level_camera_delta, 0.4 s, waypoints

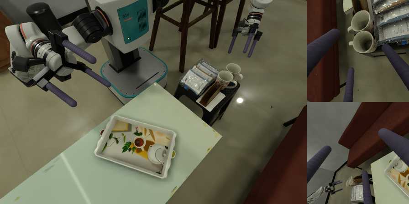R -166 277 224, 82 12 -56, -57 12 -81, 116. L 460 535 621, -26 68 -68, -69 37 62, 105. Camera 742, -3 86 51, 100 3 0

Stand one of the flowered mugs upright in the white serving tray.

R500500500 L469568435499503500500
